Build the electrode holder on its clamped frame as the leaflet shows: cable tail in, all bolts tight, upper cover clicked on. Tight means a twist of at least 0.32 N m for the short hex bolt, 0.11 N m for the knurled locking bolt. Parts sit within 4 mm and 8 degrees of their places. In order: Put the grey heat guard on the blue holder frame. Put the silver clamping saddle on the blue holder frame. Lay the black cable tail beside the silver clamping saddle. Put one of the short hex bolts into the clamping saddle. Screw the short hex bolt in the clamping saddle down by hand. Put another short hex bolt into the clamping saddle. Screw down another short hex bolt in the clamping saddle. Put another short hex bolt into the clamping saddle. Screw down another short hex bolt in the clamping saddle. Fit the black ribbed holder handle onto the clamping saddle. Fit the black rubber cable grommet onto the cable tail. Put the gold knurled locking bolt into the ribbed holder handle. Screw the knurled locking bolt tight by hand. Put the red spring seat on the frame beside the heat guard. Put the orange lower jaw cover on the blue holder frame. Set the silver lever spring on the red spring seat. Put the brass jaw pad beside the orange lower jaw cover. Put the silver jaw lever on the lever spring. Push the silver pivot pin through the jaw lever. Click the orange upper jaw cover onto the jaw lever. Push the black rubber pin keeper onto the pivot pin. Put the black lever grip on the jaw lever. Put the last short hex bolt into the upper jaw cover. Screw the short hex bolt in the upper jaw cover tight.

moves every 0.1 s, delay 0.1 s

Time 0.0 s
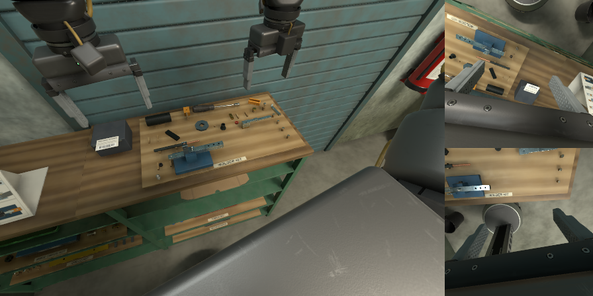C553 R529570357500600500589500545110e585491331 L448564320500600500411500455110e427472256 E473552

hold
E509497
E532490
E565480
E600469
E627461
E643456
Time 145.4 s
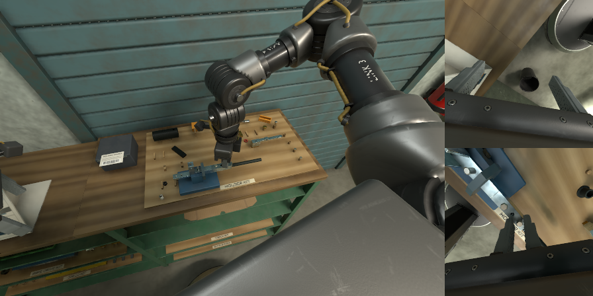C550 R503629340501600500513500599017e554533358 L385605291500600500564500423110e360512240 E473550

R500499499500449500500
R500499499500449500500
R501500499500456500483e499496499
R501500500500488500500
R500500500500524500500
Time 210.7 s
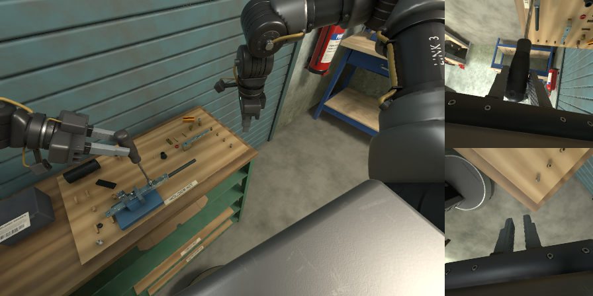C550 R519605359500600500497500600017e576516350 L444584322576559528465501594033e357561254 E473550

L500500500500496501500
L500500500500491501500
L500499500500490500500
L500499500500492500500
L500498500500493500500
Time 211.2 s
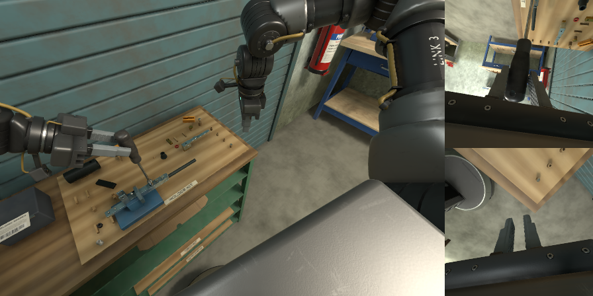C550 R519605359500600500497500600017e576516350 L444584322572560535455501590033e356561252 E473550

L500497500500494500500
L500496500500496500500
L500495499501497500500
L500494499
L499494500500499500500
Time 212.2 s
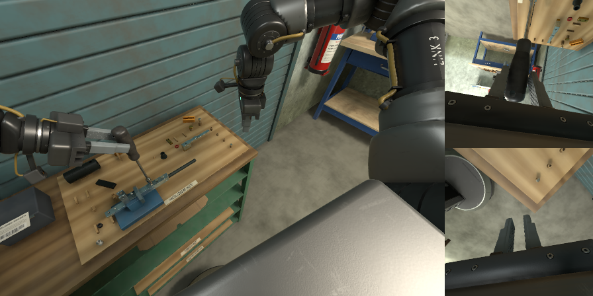C550 R519605359500600500497500600017e576516350 L444581322569560541448501585033e355560251 E473550

L504500503500512500500
L507500506500520500500
L508500507501524500500
L508499506501522500500
L506499503501516500500
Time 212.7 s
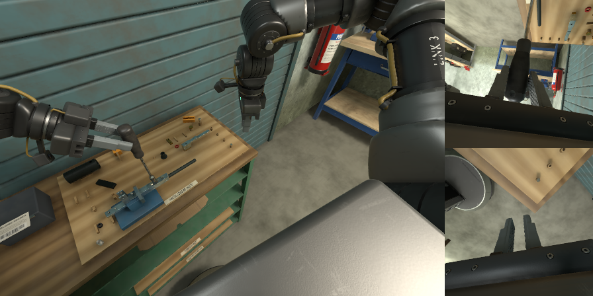C550 R519605359500600500497500600017e576516349 L447581324578560518477500597033e361557260 E473550

L503499501500508500500
hold
hold
hold
hold
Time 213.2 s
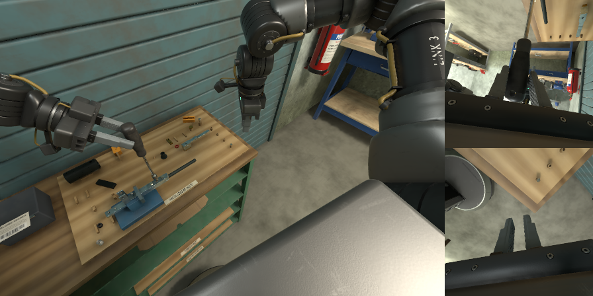C550 R519605359500600500497500600017e576516350 L447581325579560512484500599033e363556263 E473550

L500501500500499500500
L501503499500496500500
L500504499500495500500
L500503499
L500502500500500500500
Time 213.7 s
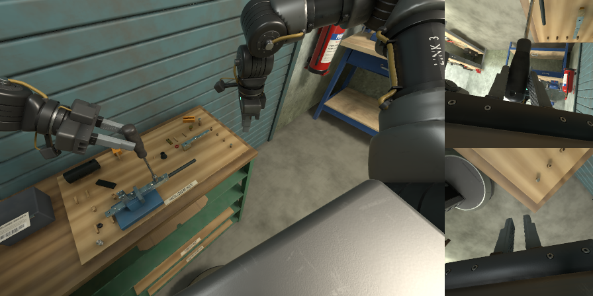C550 R519605359500600500497500600017e576516350 L447582325578560516480500598033e362557261 E473550

L501502500500502500500
L501501500500503500500
L500501500500504500500
L500502500500505500500
L500502499500505500500
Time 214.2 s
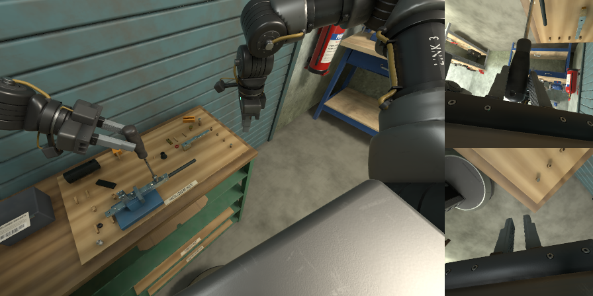C550 R519605359500600500497500600017e576516350 L448583325579560512485500599033e363557263 E473550

L500501500500504500500
hold
hold
hold
hold
L500500500500504500500
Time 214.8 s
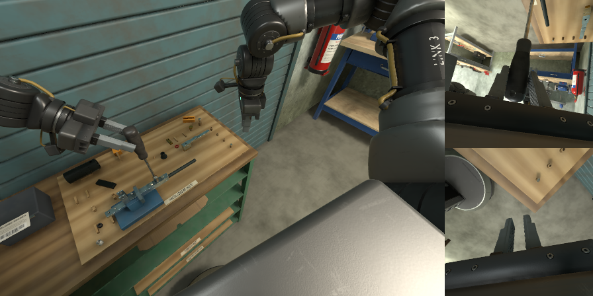C550 R519605359500600500497500600017e576516350 L448584325580560509489500599033e363556264 E473550

L500501500500508500500
L500501500500511500500
L500502499500511500500
L500502499500511500500
L500502499500511500500
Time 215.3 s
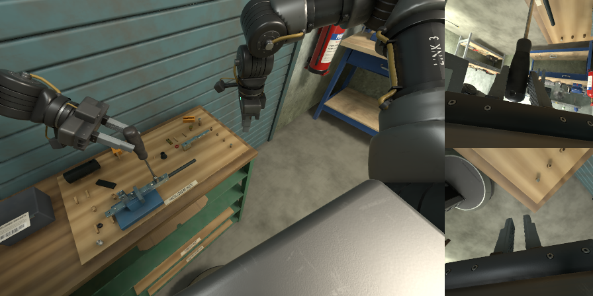C550 R519605359500600500497500600017e576516350 L447584325580559496504500600033e367552269 E473550

L501502499500512501500
L500500500500497500500
hold
hold
hold
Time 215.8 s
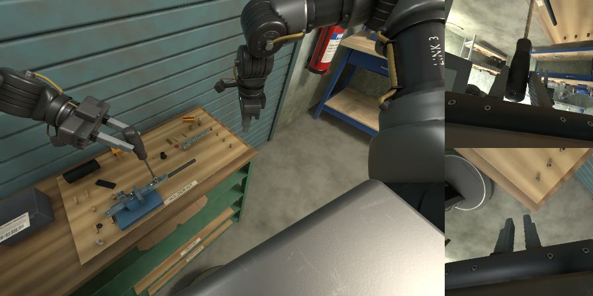C550 R519605359500600500497500600017e576516350 L448584325580559496505500600033e368552269 E473550

hold
L501499500500504501500
L500499500500508500500
L500499500
hold
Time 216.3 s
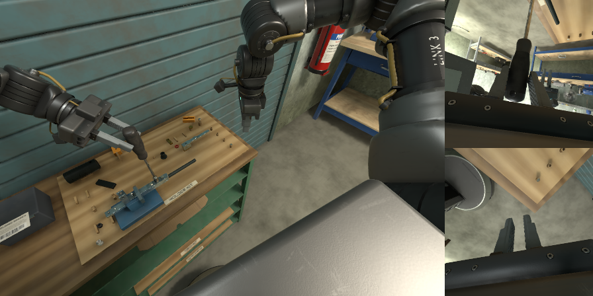C550 R519605359500600500497500600017e576516350 L447584325580559490512501599033e369550271 E473550

hold
hold
L500499500500502500500
hold
hold
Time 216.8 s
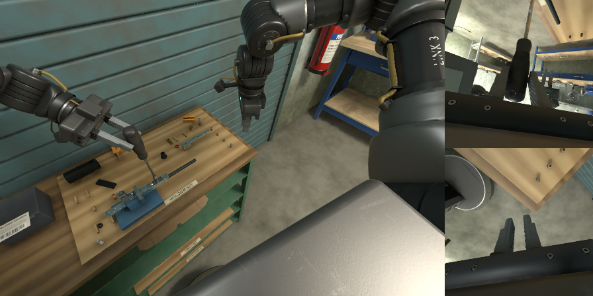C550 R519605359500600500497500600017e576516350 L447584325580559489512501599033e370549272 E473550

hold
hold
L500500499501503500500
L500500499501505500500e503489503
hold
hold
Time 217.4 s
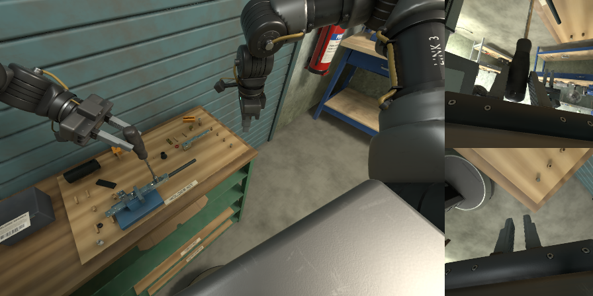C550 R519605359500600500497500600017e576516350 L447584325580559488514500599033e371548272 E473550

hold
hold
L500500500500498500500
L500500500500492500500
L500500499501489500500
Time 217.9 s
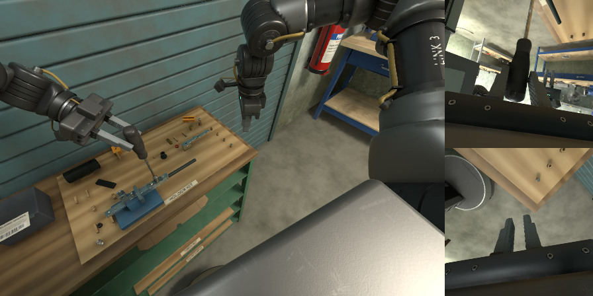C550 R519605359500600500497500600017e576516349 L447584325580560491511501599033e369548271 E473550

L499499499501490500500
L499497500500493499500
L500497501500494500500
L500497500500495500500
L500496500500495500500
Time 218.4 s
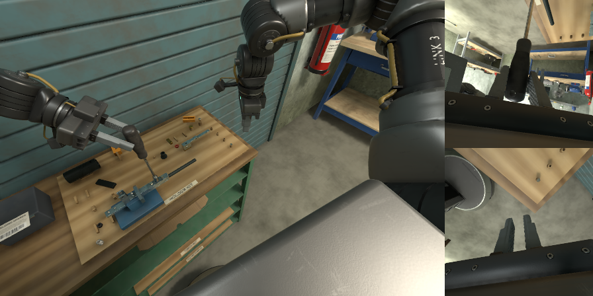C550 R519605359500600500497500600017e576516350 L448583325580560501498500600033e366552267 E473550

L500495499
L500493499
L500500500
L500500500
hold
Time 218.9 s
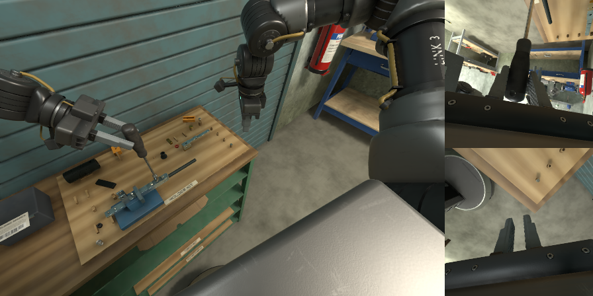C550 R519605359500600500497500600017e576516349 L448582325580559504495500600033e365553265 E473550

hold
hold
hold
L500502499500499500500
L500504499500497501500
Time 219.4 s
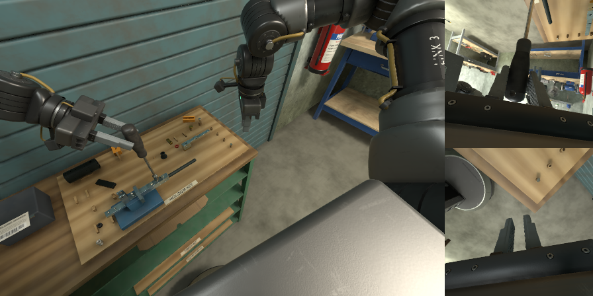C550 R519605359500600500497500600017e576516350 L447582325581559504495500600033e364553265 E473550

L500505499500496500500
L500506500499500500500
L500500501500501500500
hold
hold
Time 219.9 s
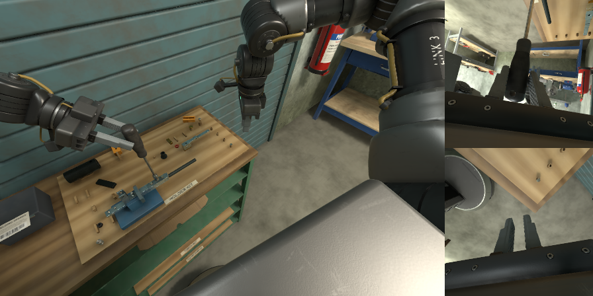C550 R519605359500600500497500600017e576516350 L447582325581559506493499600033e364554265 E473550

L500500499
hold
hold
L500500500500499500500
L500501500500496500500
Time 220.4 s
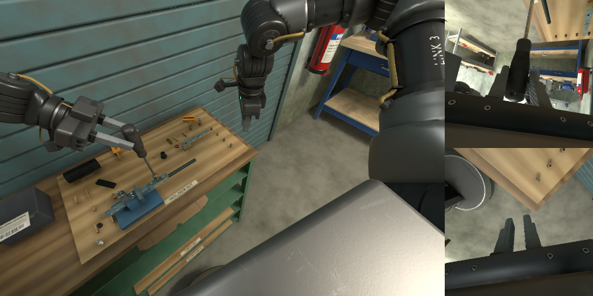C550 R519605359500600500497500600017e576516350 L447582325581559506493499600033e364554264 E473550

L500501500500493500500
L500501500500497500500
L500500500500504500500
L500500501500509500500
L501500501500510500500
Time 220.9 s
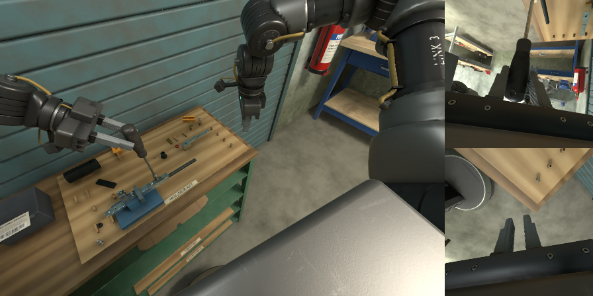C550 R519605359500600500497500600017e576516350 L447582325581559508491499600033e363555264 E473550

L501500500500510501500
L501500500500509500500
L500500500500504500500
L499499500500497500500
L500499499501491500500
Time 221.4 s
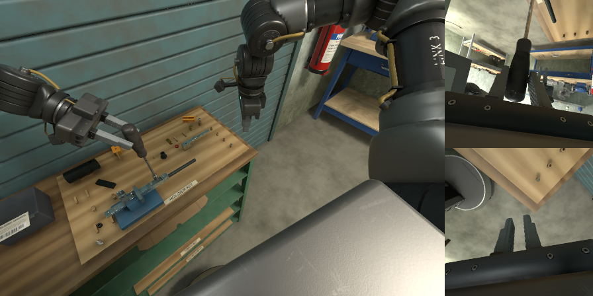C550 R519605359500600500497500600017e576516349 L447582325581559497504500600033e367551268 E473550

L499497499500490500500
L499496499500493500500
L500495500
L501496501
L501495501
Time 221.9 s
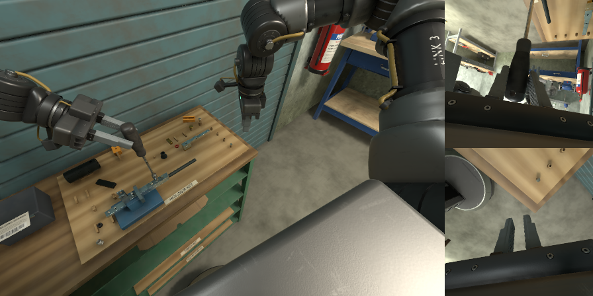C550 R519605359500600500497500600017e576516350 L447581325580559506493499600033e364553265 E473550

L500496500
hold
hold
hold
hold
L504501502500497500500
